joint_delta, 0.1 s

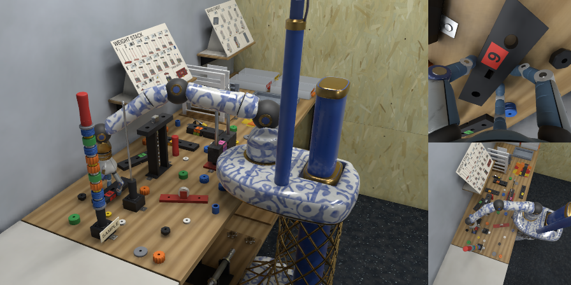R joints -15 72 29 56 -33 58 40, 606 287 25, 1 0 -100, 100 5 1, 52, tips 0 -48 147, 18 17 144, -25 16 145. Torso joints 586. Base. Camera -392 1320 955, 40 -79 -46, -89 -45 0

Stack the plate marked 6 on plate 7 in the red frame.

R504472505510509520498485t500532491i496476493m502481495
